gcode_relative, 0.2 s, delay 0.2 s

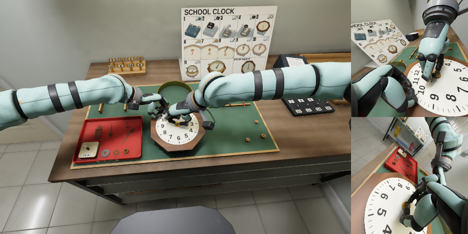R 439 -44 69, 0 -1 -100, 35 94 -1, 6, tips 14 26 90, 15 51 91, 6 37 54. L 483 5 64, -34 -36 -87, -71 71 -1, 0, tips 15 -31 90, 16 -47 92, 5 -37 62. Base. Head -5 46. Camera 147 -6 521, 58 -6 -81, -8 -100 1

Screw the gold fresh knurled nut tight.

T1 G91 G1 X0.1 Y-1.5 Z0.0 A0.4 B-0.5 C-22.9 S0.0
T2 G91 G1 X0.0 Y-0.4 Z0.0 A0.0 B0.0 C0.0 S0.5
T2 M100 (index) 0.1 -1.2 0.0
